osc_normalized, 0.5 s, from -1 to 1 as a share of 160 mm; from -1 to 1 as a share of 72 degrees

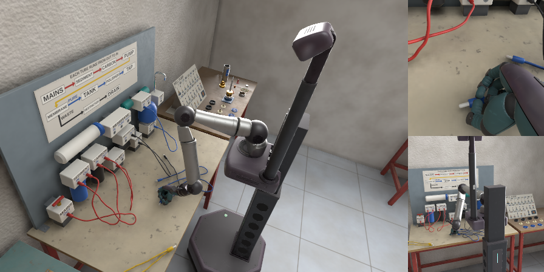R 409 269 3, 28 42 -87, 83 -55 0, 0, tips 18 39 101, 20 56 101, 7 44 72, -9 40 63, -21 39 57. Base. Camera 44 1063 1161, 19 -76 -62, -93 -35 14

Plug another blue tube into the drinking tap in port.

[0.000, -0.007, -0.042, -0.005, 0.000, 0.022, 0.52, -0.011, -0.145, 0.056, -0.026, 0.142, 0.068, 0.003, 0.000, 0.023, 0.002, 0.000, 0.032, -0.006, 0.000, 0.015, 0.000, 0.000, 0.000]
